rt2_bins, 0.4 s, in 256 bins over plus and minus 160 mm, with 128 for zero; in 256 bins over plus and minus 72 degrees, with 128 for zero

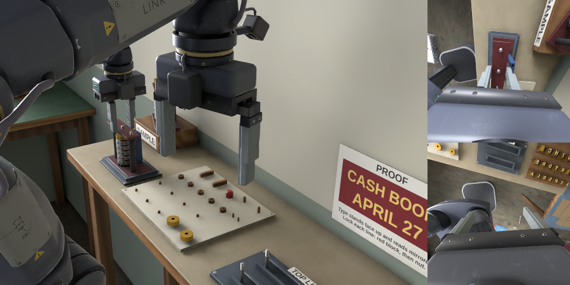R 232 -306 300, 0 0 -100, 0 -100 0, 110. L 556 210 110, 0 0 -100, 95 -32 0, 32. Camera -198 -657 567, 72 56 -41, 62 -79 0

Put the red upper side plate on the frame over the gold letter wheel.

0 128 128 128 128 128 128 0 128 128 124 128 128 128 252
